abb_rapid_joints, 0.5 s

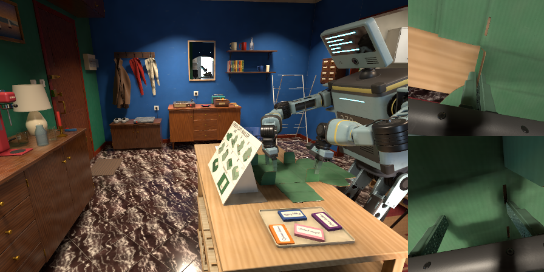R joints 94 14 -93 69 -94 83 56, 512 -66 836, -16 0 -99, 0 -100 0, 96. L joints 100 35 -103 126 -115 81 95, 363 117 879, 13 0 -99, 0 -100 0, 2. Torso joints 462. Base. Camera 1020 1053 1351, -11 -96 -28, -99 11 -1
T_ROB_R: MoveAbsJ [93.6,13.7,-93.1,69.3,-94.2,83.4,56.2], vmax, fine, tool0;
T_ROB_R: g_MoveTo 95.7;
T_ROB_L: MoveAbsJ [99.6,35.4,-102.6,126.2,-115.1,80.6,94.8], vmax, fine, tool0;
T_ROB_L: g_MoveTo 2.3;
Set_torso [462.2];
Set_base [0.0,0.0,0.0];

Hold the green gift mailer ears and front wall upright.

T_ROB_R: MoveAbsJ [91.9,13.1,-93.5,67.1,-94.4,81.8,54.5], vmax, fine, tool0;
T_ROB_R: g_MoveTo 95.6;
T_ROB_L: MoveAbsJ [101.7,34.4,-100.8,118.2,-106.6,79.6,86.3], vmax, fine, tool0;
T_ROB_L: g_MoveTo 4.1;
